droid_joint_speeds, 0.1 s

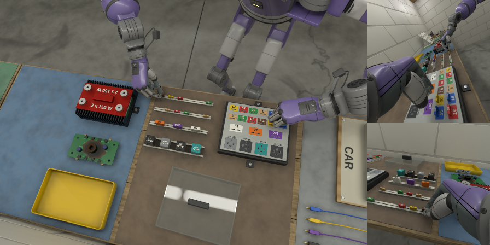R joints 122 64 -99 118 -107 34 -124, 518 -116 26, -7 48 -87, 97 24 5, 0, tips 15 40 124, 17 55 126, 7 44 71, -10 40 63. L joints 132 95 -99 122 126 -43 -39, 435 258 85, 14 -32 -94, -61 72 -34, 0, tips 21 -44 81, 17 -47 124, 6 -43 74, -10 -40 66. Torso joints 325. Base. Camera 800 255 827, -27 -28 -92, -54 84 -9

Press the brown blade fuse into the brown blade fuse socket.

[0.18, 0.00, 0.14, 0.07, 0.22, 0.24, -0.01, 1.00, 0.000, 0.000, 0.000, 0.000, 0.000, 0.000, 0.000, 0.000, -0.010, 0.000, 0.000, 0.000, 0.00, 0.00, 0.00, 0.00, 0.00, 0.00, 0.00, 1.00, 0.000, 0.000, 0.000, 0.000, 0.000, 0.000, 0.000, 0.000, 0.000, 0.000, 0.000, 0.000, 0.000, 0.000, 0.000, 0.00]
